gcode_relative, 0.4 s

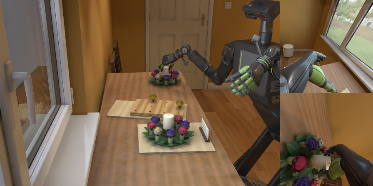R 263 -702 943, -5 -63 -78, 100 -7 -1, 44, tips 15 18 125, 24 77 126, 6 76 125, -10 43 56, -22 41 51. L 440 329 1189, 78 -34 -53, -43 -90 -6, 96, tips 15 12 123, 21 -106 124, 4 -106 125, -13 -107 122, -28 -104 102. Base. Camera 1128 1278 1585, -30 -88 -36, -95 32 -1

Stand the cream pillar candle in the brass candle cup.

T1 G91 G1 X-0.6 Y-0.2 Z-0.9 A0.0 B0.0 C0.0 S45.3
T1 M100 (thumb) -0.2 -14.8 2.0
T1 M100 (index) 0.7 9.7 1.0
T1 M100 (middle) 0.1 7.2 1.0
